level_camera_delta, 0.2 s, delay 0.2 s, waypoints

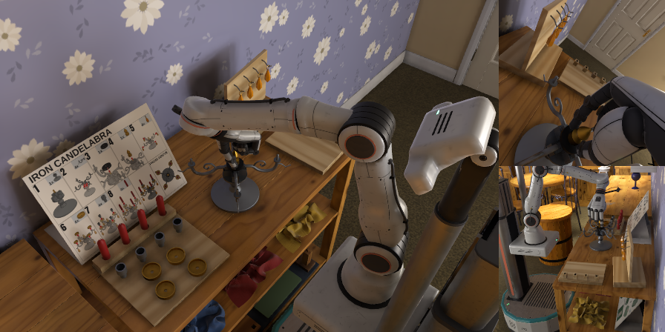R -31 983 981, 2 100 0, 70 -1 71, 2, tips 6 49 177, 36 82 178, 9 63 99, -14 58 88, -30 58 79. Base. Camera 1154, 1 72 69, 100 -1 0

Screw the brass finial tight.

R500500500500500500513t511491500i490510500m500500499r500500500l500500499 B500500500
